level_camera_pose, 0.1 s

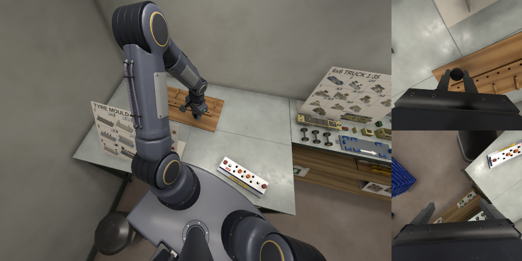R 558 419 -13, 1 100 0, -62 0 78, 110. L 2 674 456, -1 100 0, -67 -1 74, 31. Base. Head 35 61. Camera 1577, 0 88 48, 100 0 0
R639605247501600500438500578110 L500668364499600500433499574031 B500500500 E500500

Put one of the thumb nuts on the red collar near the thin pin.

R640605247 L512669357500600500433500574000 E499499
